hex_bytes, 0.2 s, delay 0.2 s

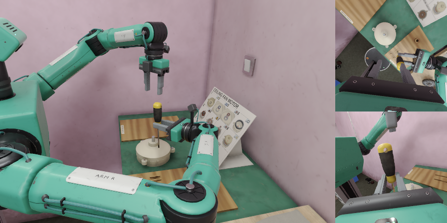R -24 392 758, -81 8 58, 58 -3 81, 26. L -48 266 802, -2 100 1, 78 2 -62, 54. Base. Camera 651, 1 41 91, 100 -2 0

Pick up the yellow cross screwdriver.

800800800800800800DCE7CF85A7FC7F68097EA834800800800
